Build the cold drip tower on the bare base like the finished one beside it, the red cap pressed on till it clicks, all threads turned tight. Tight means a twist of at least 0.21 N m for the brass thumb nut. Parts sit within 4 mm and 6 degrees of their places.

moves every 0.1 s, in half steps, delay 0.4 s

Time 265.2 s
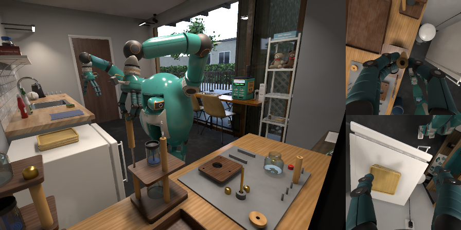C516 R357539539500600499589500454126t500425646i512574647m488574647e367496613 L458545399486597478421503561015t500517645i512485647m488485647e531479447

L501534498
L501526498
L501522498
L501512498
hold
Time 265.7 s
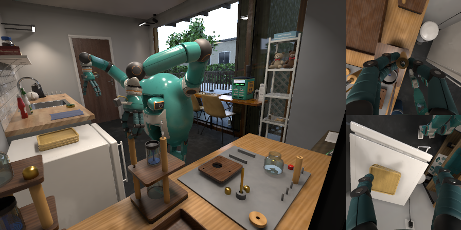C516 R357539539500600499589500454126t500425646i512574647m488574647e367496613 L458561399486596478421503561015t500517645i512485647m488485647e531485443

hold
Lt500495498i500504499m500503499
Lt500499500i500501500m500500501
Lt500501500i500498500m500498500
Lt500502500i500497500m500497500
Lt500504500i500496500m500496500
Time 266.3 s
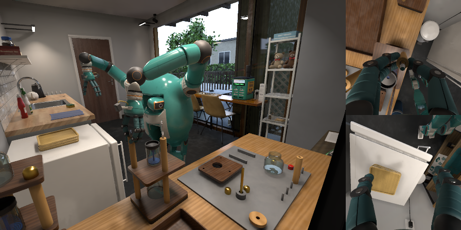C516 R357539539500600499589500454126t500425646i512574647m488574647e367496612 L458565399486596478421503561015t500517645i512485647m488485646e531487442

Lt500507500i500492500m500493500
Lt500507500
Lt500503500
hold
hold
